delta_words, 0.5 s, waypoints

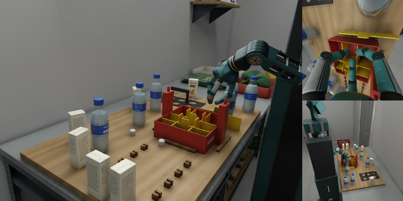R 252 286 870, -29 94 17, 39 28 -88, 21, tips 0 -18 152, 16 9 152, -16 9 152. Base. Camera 434, 1 32 95, 100 -3 0

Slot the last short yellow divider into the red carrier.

R right 40 down 5 away 26 tipaway 7 cw 1 tipleft 8t500499500i500500500m500500500 B500500500
